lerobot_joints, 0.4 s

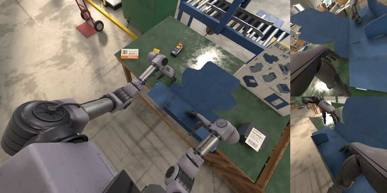R joints 21 -9 83 32 -101 -15, 473 -70 866, -56 31 -77, 72 65 -26, 96, tips 17 -26 117, 27 116 118, 5 119 118, -17 113 117, -41 108 99. L joints 31 8 70 38 -81 -59, 601 246 856, 0 0 -100, -55 84 0, 96, tips 15 12 123, 25 -96 127, 5 -106 125, -16 -106 122, -40 -102 103. Torso joints 510. Base. Camera 200 42 1598, 25 27 -93, 73 -68 0
{"right_j1.pos": 21.3, "right_j2.pos": -8.6, "right_j3.pos": 82.7, "right_j4.pos": 31.9, "right_j5.pos": -101.3, "right_j6.pos": -14.6, "right_grip.pos": 100, "right_thumb_x.pos": 17.1, "right_thumb_y.pos": -26.2, "right_thumb_z.pos": 116.5, "right_index_x.pos": 27.1, "right_index_y.pos": 116.1, "right_index_z.pos": 117.6, "right_middle_x.pos": 5.0, "right_middle_y.pos": 118.8, "right_middle_z.pos": 117.6, "right_ring_x.pos": -16.8, "right_ring_y.pos": 112.8, "right_ring_z.pos": 117.0, "right_little_x.pos": -41.0, "right_little_y.pos": 108.0, "right_little_z.pos": 99.1, "left_j1.pos": 30.6, "left_j2.pos": 7.6, "left_j3.pos": 69.8, "left_j4.pos": 38.4, "left_j5.pos": -81.1, "left_j6.pos": -58.9, "left_grip.pos": 100, "left_thumb_x.pos": 14.9, "left_thumb_y.pos": 12.5, "left_thumb_z.pos": 122.9, "left_index_x.pos": 25.0, "left_index_y.pos": -96.4, "left_index_z.pos": 126.6, "left_middle_x.pos": 5.0, "left_middle_y.pos": -106.5, "left_middle_z.pos": 125.0, "left_ring_x.pos": -16.1, "left_ring_y.pos": -106.3, "left_ring_z.pos": 121.6, "left_little_x.pos": -39.7, "left_little_y.pos": -102.1, "left_little_z.pos": 103.0, "t1.pos": 509.9, "forward.pos": 0.0, "left.pos": 0.0, "turn_left.pos": 0.0}

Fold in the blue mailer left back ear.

{"right_j1.pos": 22.0, "right_j2.pos": -8.9, "right_j3.pos": 79.4, "right_j4.pos": 31.5, "right_j5.pos": -102.4, "right_j6.pos": -13.9, "right_grip.pos": 100, "right_thumb_x.pos": 15.0, "right_thumb_y.pos": -27.2, "right_thumb_z.pos": 115.9, "right_index_x.pos": 27.0, "right_index_y.pos": 116.1, "right_index_z.pos": 117.6, "right_middle_x.pos": 5.0, "right_middle_y.pos": 118.9, "right_middle_z.pos": 117.5, "right_ring_x.pos": -17.0, "right_ring_y.pos": 112.5, "right_ring_z.pos": 118.2, "right_little_x.pos": -41.0, "right_little_y.pos": 108.0, "right_little_z.pos": 99.1, "left_j1.pos": 23.0, "left_j2.pos": 4.5, "left_j3.pos": 81.5, "left_j4.pos": 39.9, "left_j5.pos": -92.9, "left_j6.pos": -69.1, "left_grip.pos": 100, "left_thumb_x.pos": 14.8, "left_thumb_y.pos": 12.6, "left_thumb_z.pos": 123.1, "left_index_x.pos": 26.6, "left_index_y.pos": -109.6, "left_index_z.pos": 122.6, "left_middle_x.pos": 5.0, "left_middle_y.pos": -106.3, "left_middle_z.pos": 125.0, "left_ring_x.pos": -16.3, "left_ring_y.pos": -106.8, "left_ring_z.pos": 121.8, "left_little_x.pos": -40.2, "left_little_y.pos": -103.0, "left_little_z.pos": 103.2, "t1.pos": 508.6, "forward.pos": -0.1, "left.pos": 0.0, "turn_left.pos": -0.1}
